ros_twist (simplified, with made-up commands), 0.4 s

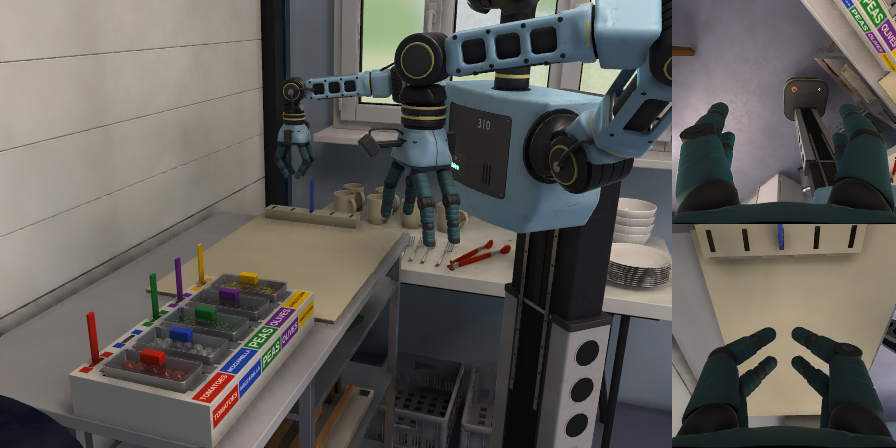R 249 -669 193, 0 1 -100, -75 66 0, 15, tips 18 -16 131, 19 16 131, -19 16 131, -19 -16 130. L 347 220 338, 0 0 -100, 0 -100 0, 112, tips 19 66 131, 19 -66 131, -19 -66 131, -19 66 131. Base. Camera 766 982 619, -34 -88 -32, -93 36 1

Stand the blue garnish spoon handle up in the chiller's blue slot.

right_twist: {linear: {x: -0.117, y: -0.146, z: -0.036}, angular: {x: 0.01, y: 0.01, z: -0.02}}
right_gripper: {position: 0.015}
right_thumb: {thumb_x: 0.000, thumb_y: 0.000, thumb_z: 0.000}
right_index: {index_x: 0.000, index_y: 0.000, index_z: 0.000}
right_middle: {middle_x: 0.000, middle_y: 0.000, middle_z: 0.000}
right_ring: {ring_x: 0.000, ring_y: 0.000, ring_z: 0.000}
left_twist: {linear: {x: 0.000, y: -0.001, z: 0.000}, angular: {x: 0.00, y: 0.00, z: 0.00}}
left_gripper: {position: 0.112}
left_thumb: {thumb_x: 0.000, thumb_y: 0.000, thumb_z: 0.000}
left_index: {index_x: 0.000, index_y: 0.000, index_z: 0.000}
left_middle: {middle_x: 0.000, middle_y: 0.000, middle_z: 0.000}
left_ring: {ring_x: 0.000, ring_y: 0.000, ring_z: 0.000}
cmd_vel: {linear: {x: 0.000, y: 0.000}, angular: {z: 0.000}}
